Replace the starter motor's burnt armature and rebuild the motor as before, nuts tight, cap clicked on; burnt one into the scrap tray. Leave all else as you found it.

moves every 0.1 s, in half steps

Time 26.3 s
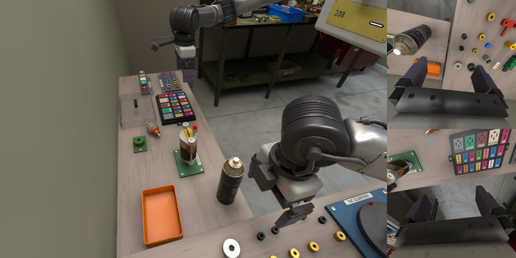C544 R492587412500600500472500596094e532549483 L539591293500600500528500404094e618551271

hold
B504500500
B515500500
B530500500
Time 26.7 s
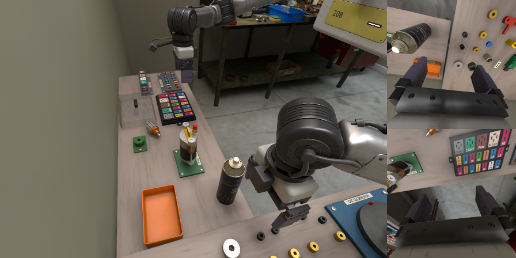C544 R491588411500600500472500596094e530549482 L538591292500600500528500404094e616551271

B544500500
B553500500
B557500500
B557500501
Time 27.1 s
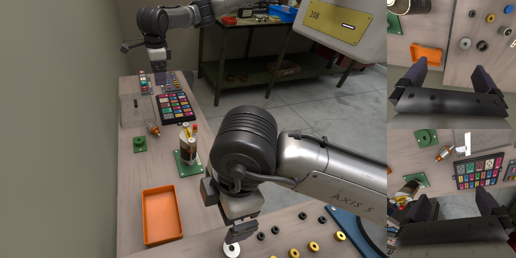C544 R469587405500600500472500596094e509549476 L516590286500600500528500404094e595551265

B554500501
B547500500
B535500500
B520500500
